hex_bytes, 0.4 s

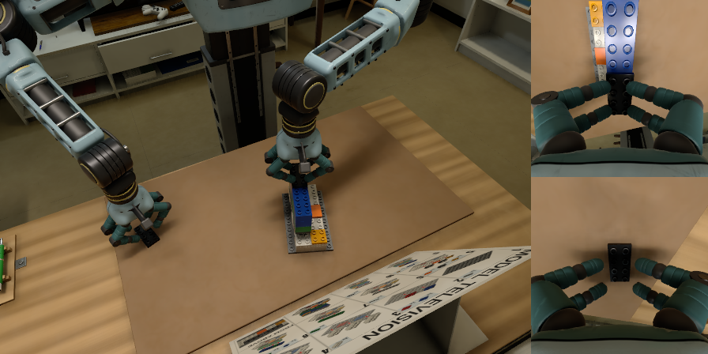R -301 655 425, 0 100 0, -74 0 -67, 34, tips 19 -25 109, 19 25 109, -19 25 109, -19 -24 109. L 41 555 480, 1 100 0, -100 1 -6, 16, tips 19 15 109, 19 -18 110, -19 -18 110, -19 18 110. Base. Camera 682, -4 75 66, 100 5 0

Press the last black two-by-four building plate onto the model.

808803866800800800B208008008008008008008008008008008008007FE7FA84A800800800FC7800800800800800800800800800800800800800800800
